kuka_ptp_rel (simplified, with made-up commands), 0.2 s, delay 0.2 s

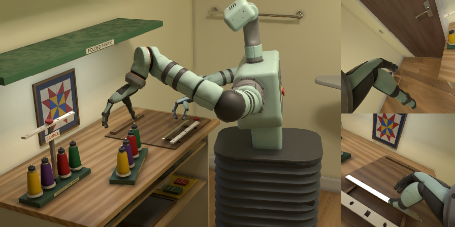R joints -10 75 -5 123 59 -46 77, 404 -352 79, 11 41 -90, 96 -27 0, 25, tips 12 21 105, 18 58 105, 4 58 105. L joints -9 103 42 103 114 -114 97, 409 521 394, 0 0 -100, -71 -71 0, 81, tips 13 10 103, 18 -89 104, 3 -90 105. Torso joints 245. Base. Camera -64 1917 948, 21 -92 -34, -98 -21 -3

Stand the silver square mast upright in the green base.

R: PTP_REL {A1 2.60, A2 -5.38, A3 -4.16, A4 -1.93, A5 -4.68, A6 -1.11, A7 -0.25}
R: GRIP(17.9)
R: SET_thumb({thumb_x -0.2, thumb_y 5.2, thumb_z -0.2})
R: SET_index({index_x 0.0, index_y -4.2, index_z 0.0})
R: SET_middle({middle_x 0.0, middle_y -3.4, middle_z -0.7})
L: PTP_REL {A1 0.00, A2 0.01, A3 -0.03, A4 -0.04, A5 -0.02, A6 0.05, A7 -0.04}
